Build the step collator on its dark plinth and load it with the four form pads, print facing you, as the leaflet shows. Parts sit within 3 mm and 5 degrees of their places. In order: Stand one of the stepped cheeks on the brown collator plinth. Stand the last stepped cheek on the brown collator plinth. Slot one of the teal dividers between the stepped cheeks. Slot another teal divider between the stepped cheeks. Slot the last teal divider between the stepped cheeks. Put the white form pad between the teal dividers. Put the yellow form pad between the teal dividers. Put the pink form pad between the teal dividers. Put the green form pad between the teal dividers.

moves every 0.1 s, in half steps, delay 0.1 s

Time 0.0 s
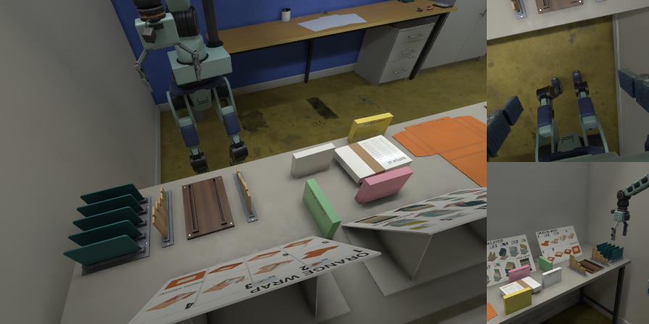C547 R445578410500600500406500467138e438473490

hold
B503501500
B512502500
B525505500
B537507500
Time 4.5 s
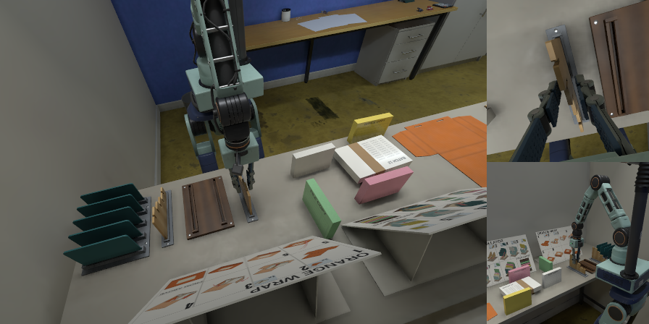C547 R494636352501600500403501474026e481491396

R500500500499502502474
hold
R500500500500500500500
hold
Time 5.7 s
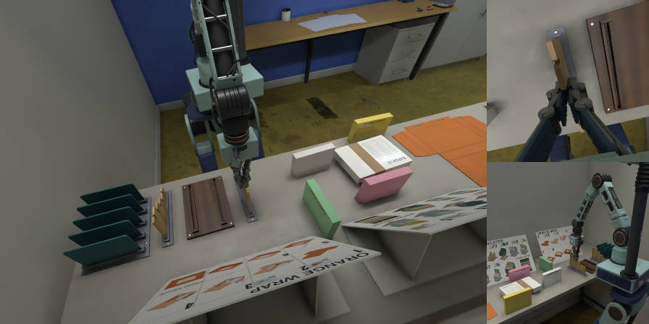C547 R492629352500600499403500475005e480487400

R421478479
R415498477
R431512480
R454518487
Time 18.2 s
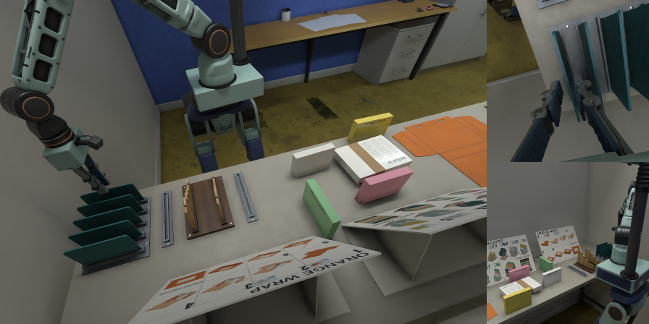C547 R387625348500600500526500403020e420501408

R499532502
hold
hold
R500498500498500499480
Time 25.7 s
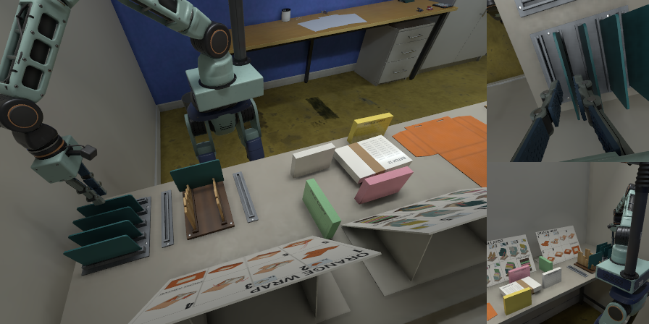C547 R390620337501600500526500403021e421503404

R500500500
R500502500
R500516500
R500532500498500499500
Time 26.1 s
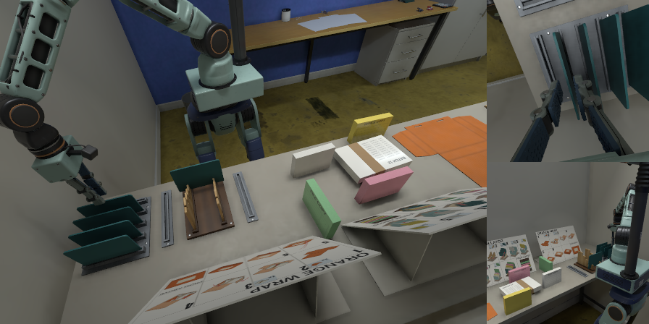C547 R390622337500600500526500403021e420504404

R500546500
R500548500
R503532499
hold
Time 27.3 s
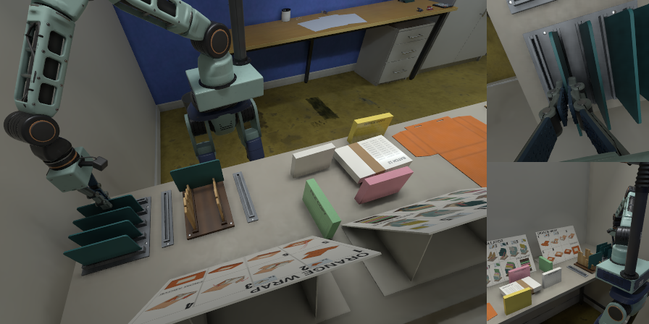C547 R390630337500600499526499403003e419507402

hold
R500478500
R502456501
R508434502
R518428504501500498500
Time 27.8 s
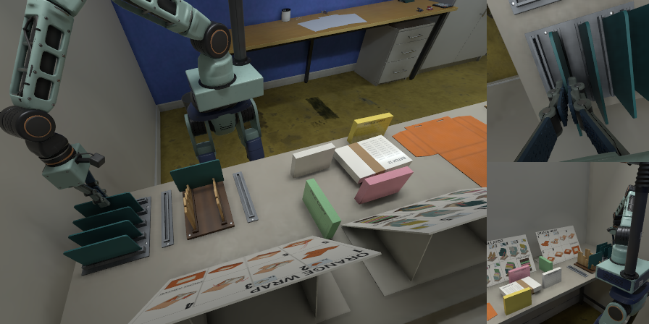C547 R391624338500600499526499403003e421503405

R545432510
R572444519
R591464525
R597482525
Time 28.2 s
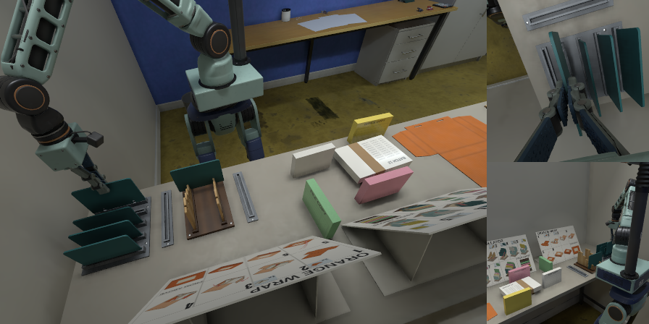C547 R402611340500600499526499403003e430492411

R599492526
R601492526
R600492528
R601492526
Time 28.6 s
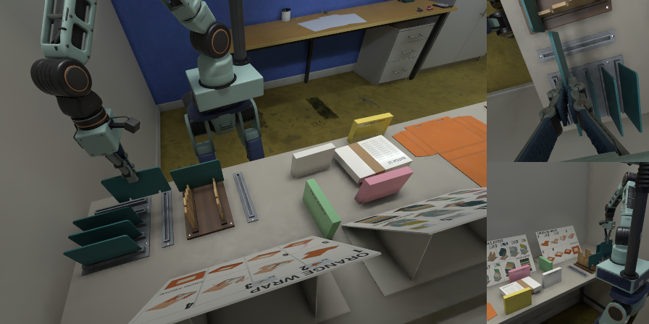C547 R424609346500600499526499403003e442484415

R599494526
R599494526
R596494527
R589498524
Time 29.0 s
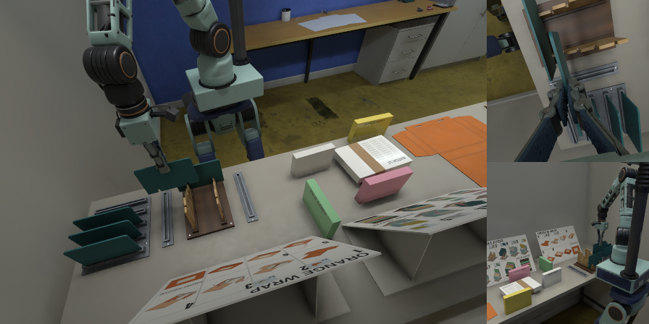C547 R445607352500600499526499403003e452479419

R570506518503500499500
R547512511
R523510505
hold
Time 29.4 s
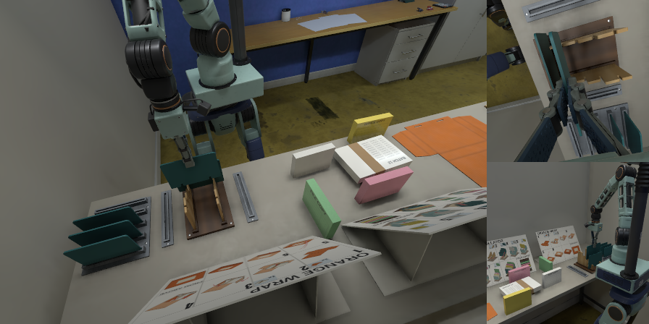C547 R459609356500600500526500403003e456478419

hold
hold
R500506500
R501514503499500502500
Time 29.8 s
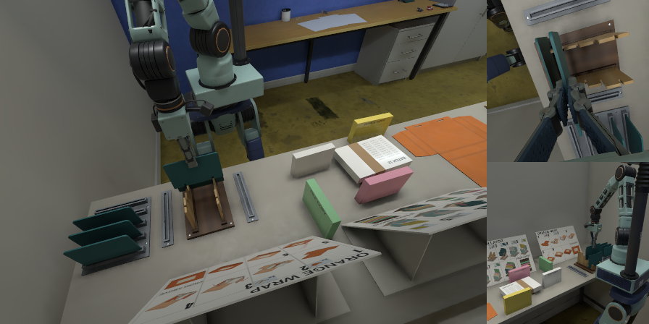C547 R459609356501600500526500403003e455478419

R499518502
R500518500
R500524500
R501530498
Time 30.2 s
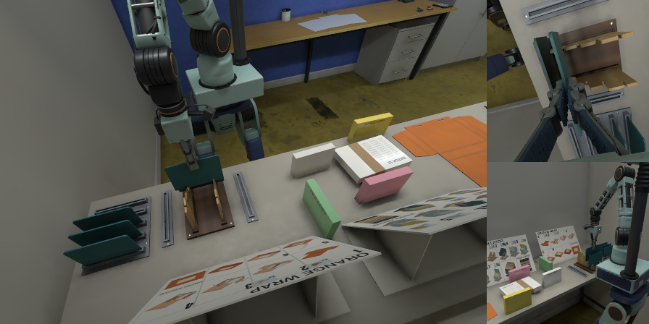C547 R459613356500600500526500403003e455480416

R501532498
R500530500
R500526500
R500526500
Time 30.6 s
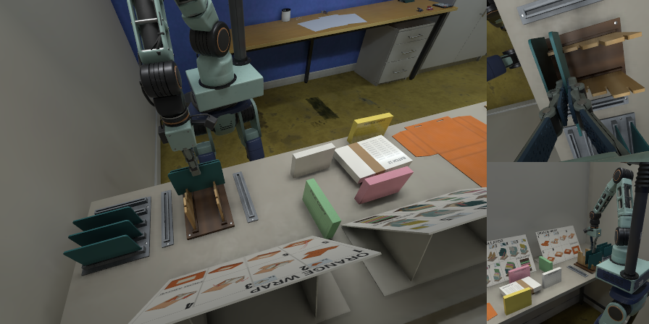C547 R459620356500600500526500403003e453482411

R500526500
R500522500
R500512500
hold
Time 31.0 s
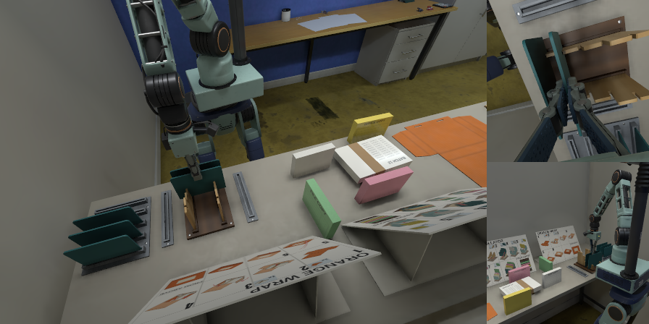C547 R459625356500600500526500403003e452484408

hold
R500502500500500500512
hold
hold
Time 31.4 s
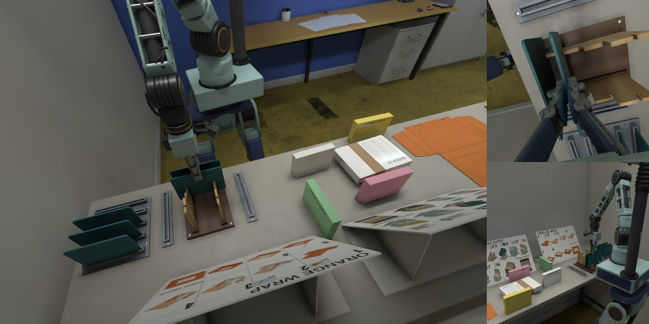C547 R459625356500600500526500403006e452484408

hold
hold
hold
hold
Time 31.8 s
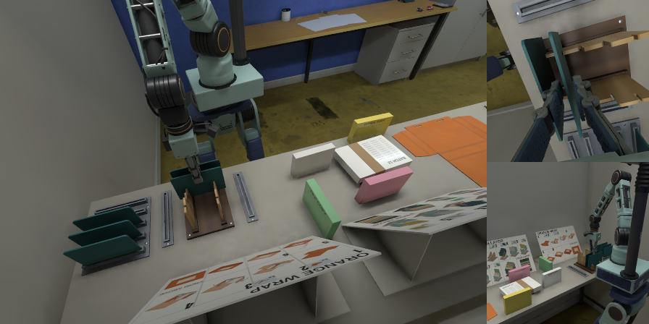C547 R459625356500600500526500403018e452484408

hold
R500474500
R492448498
R466436487
R438444472
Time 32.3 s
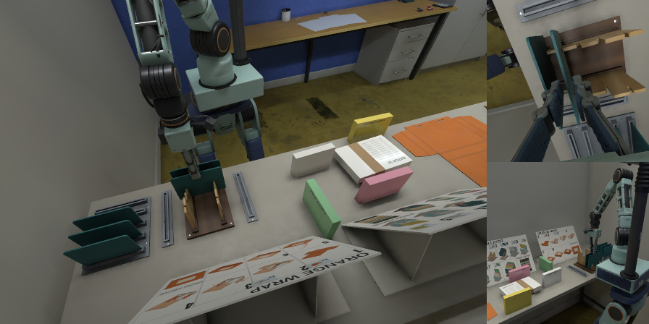C547 R458618356500600500526500403018e453482412

R414464460
R404486459
R402500458
R399508455500500500503
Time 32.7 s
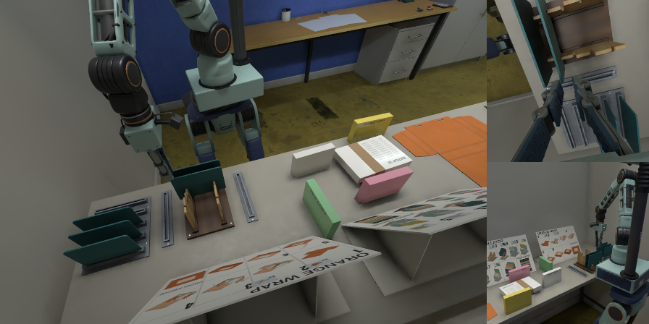C547 R436611346500600500526500403018e444484412

R403514456
R400516457
R400518457
R405518457
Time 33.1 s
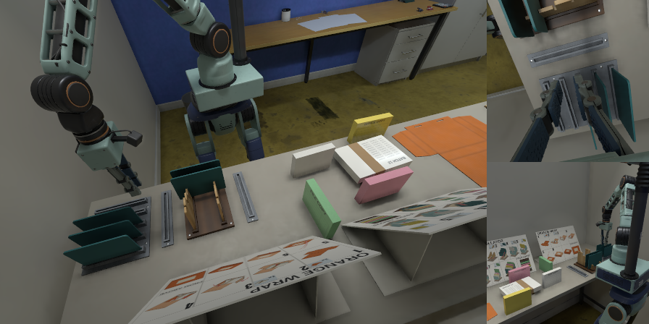C547 R415614336501600500526500403021e433494405

R407520457
R410522460
R428524468
R454522479
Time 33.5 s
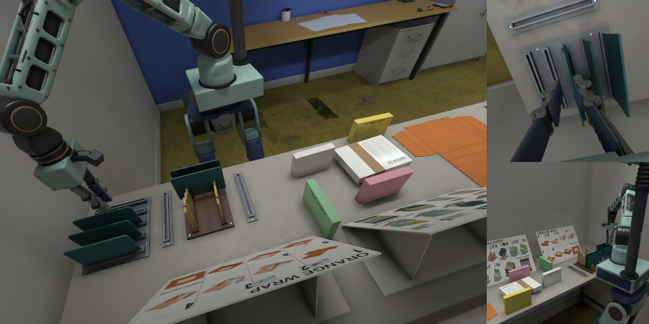C547 R396619328501600501526500403021e423506399

R478512489
R493502496
hold
hold
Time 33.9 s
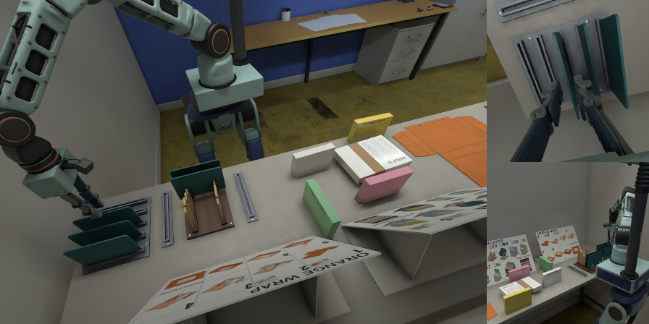C547 R393620326500600500526500403021e422508398

R502516501
R500532500
R500546500
R500548500498500499500
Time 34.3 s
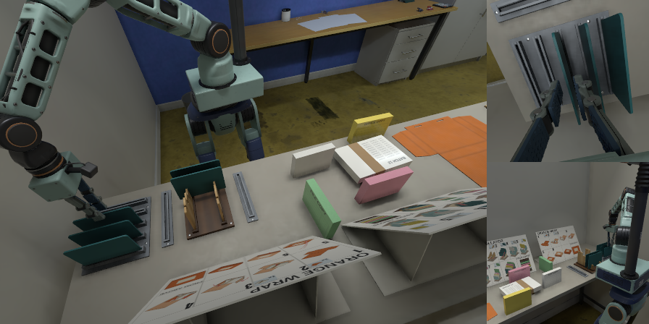C547 R393626326500600500526500403021e421511396

R500532500
hold
R500498500
R502498501500500500479
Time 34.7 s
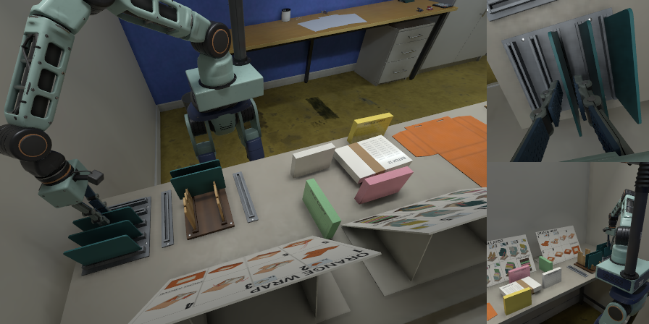C547 R393630326501600499526499403021e420513396

R500500500
hold
hold
hold
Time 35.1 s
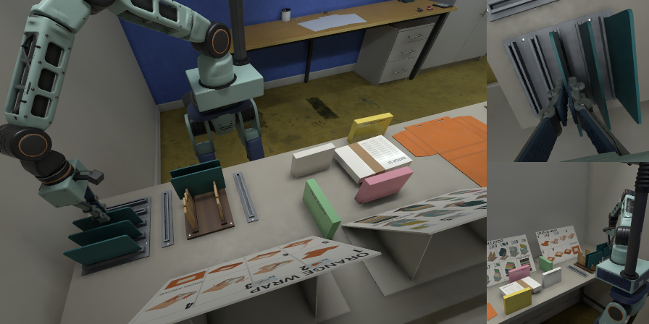C547 R393630326501600499526499403003e420513396

hold
hold
hold
R500478500
R502454501
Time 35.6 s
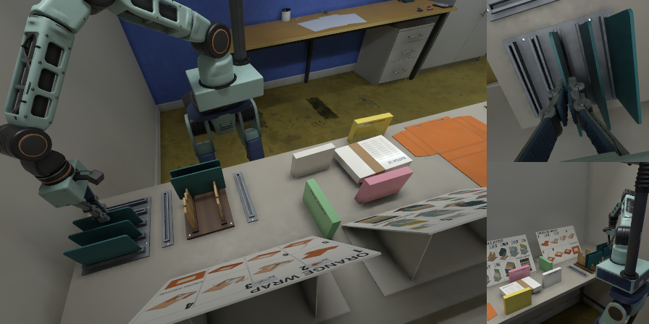C547 R393630327501600499526499403003e420512396

R508434502
R517424506
R538420512e524448531
R559426519
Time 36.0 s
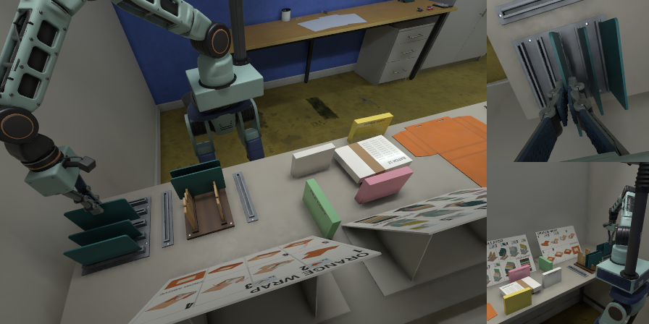C547 R396615327501600499526499403003e425502402

R577442523
R590460527
R596476529
R598486529
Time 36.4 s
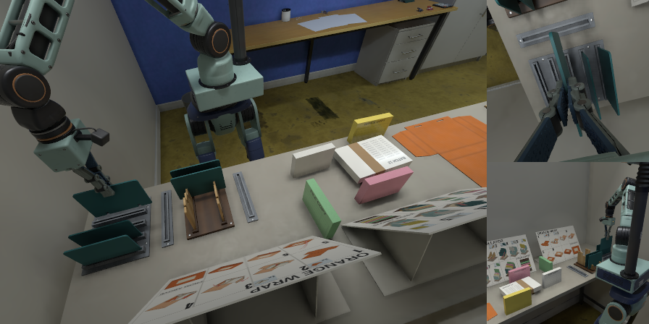C547 R413604333500600499526499403003e435490408

R600494530
R599498532
R599500532
R598500529
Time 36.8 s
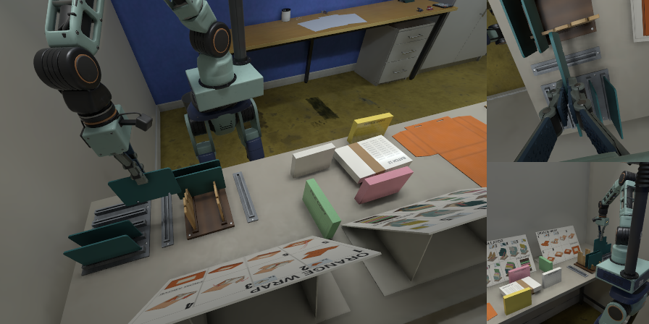C547 R435603340500600499526499403003e445483413

R596500529
R593500530
R576502525
R557502518
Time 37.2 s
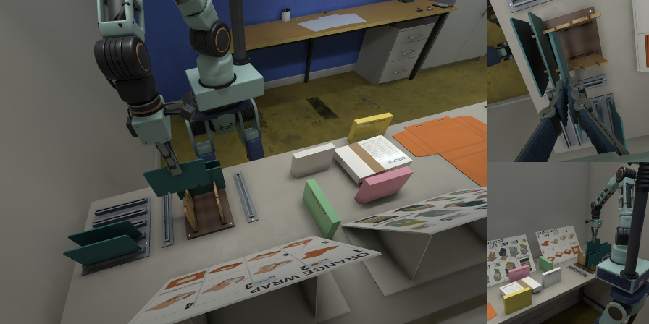C547 R456603346500600499526499403003e454479417

R531500508503500499500
hold
R498500499
hold
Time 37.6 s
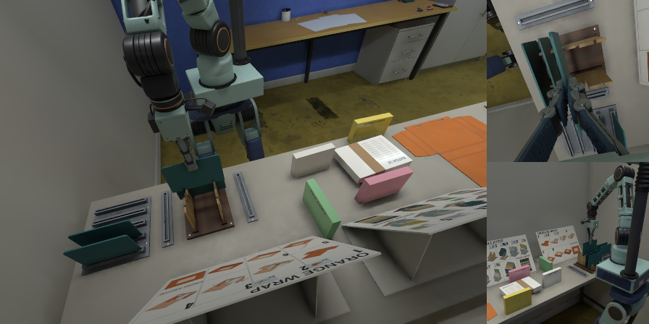C547 R461603348500600500526500403003e455479417

hold
hold
R500506500
R500512500
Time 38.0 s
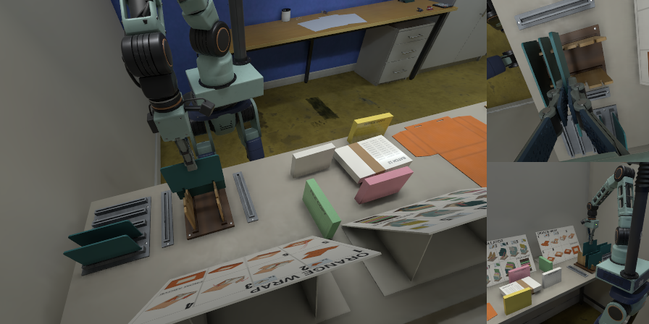C547 R461604348501600500526500403003e455479416

R500518500
R500518500
R500524500
R500530500
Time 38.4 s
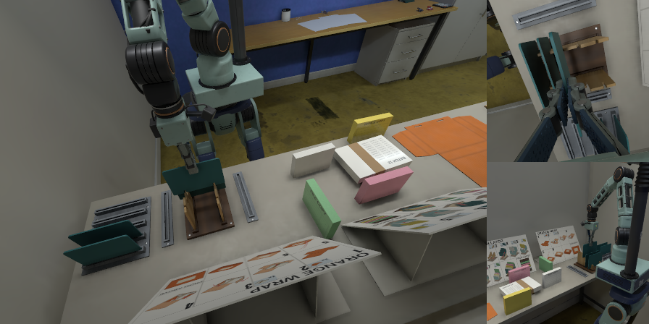C547 R461608348500600500526500403003e454481414

R503532499
R502528501
R500526500
R500526500
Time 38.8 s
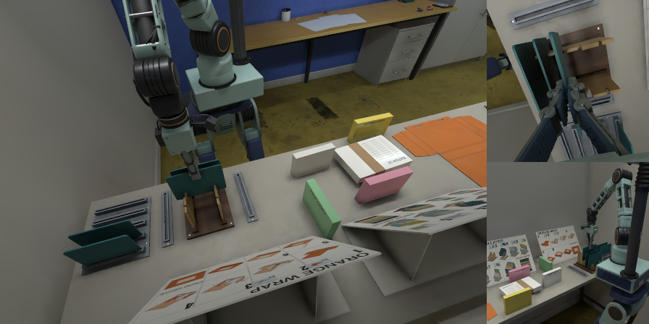C547 R461615348500600500526500403003e453483410

R500526500
R500522500
R500512500
R500504500
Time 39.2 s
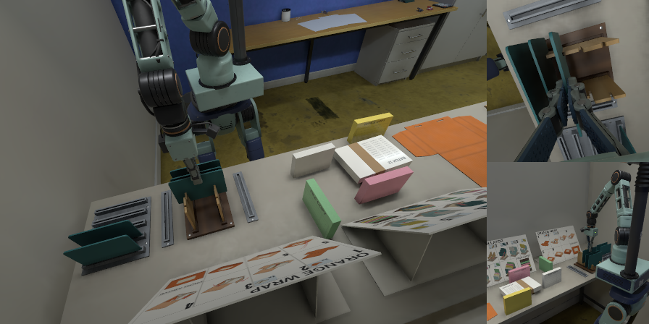C547 R461619348501600500526500403003e452485407

hold
hold
R500502500500500500512
hold
hold
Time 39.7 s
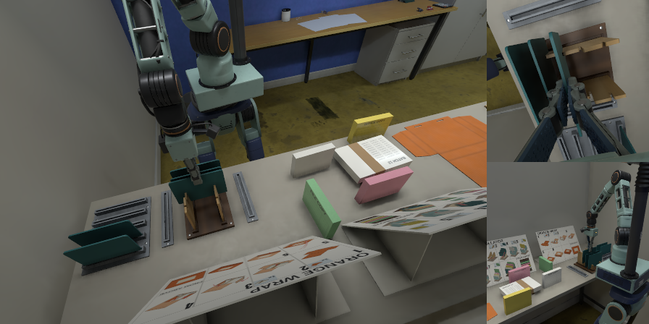C547 R461619348501600500526500403012e452485407

hold
hold
hold
hold
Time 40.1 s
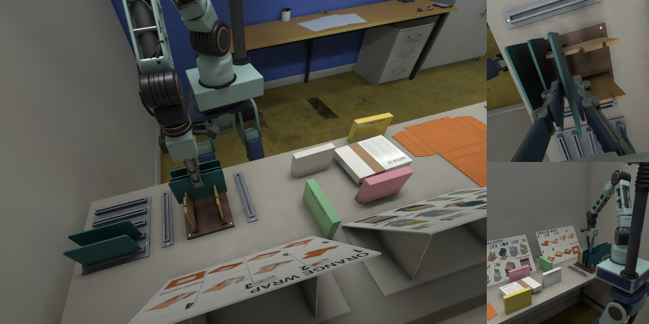C547 R461619348501600500526500403018e452485407

hold
R498472499
R493444496
R471430486
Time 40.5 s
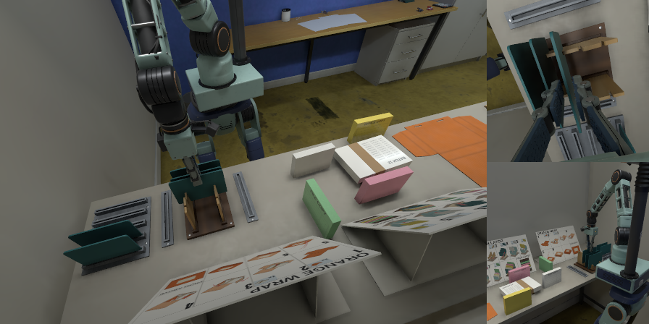C547 R461613348500600500526500403018e453482410

R445438474
R421462460500500500500
R406490453
R402514452
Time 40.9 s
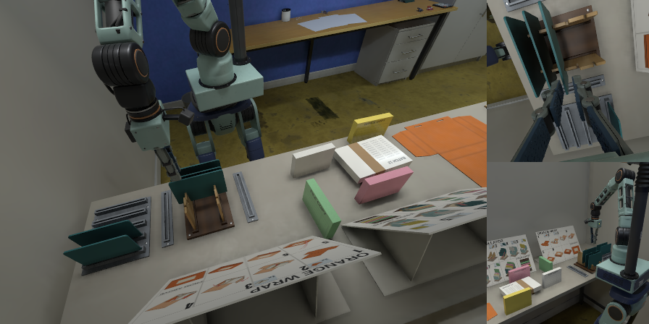C547 R445605340501600500526500403018e448484411

R402524452500500500503
R403528454
R406532453
R406534453e447556464
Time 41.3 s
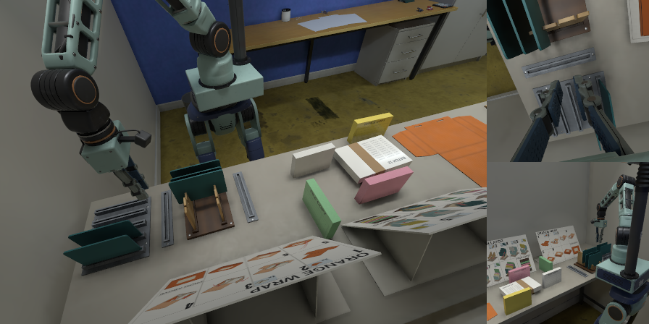C547 R424610330501600500526500403021e436494402

R406536453e448562466
R405534455
R411532457
R424526463
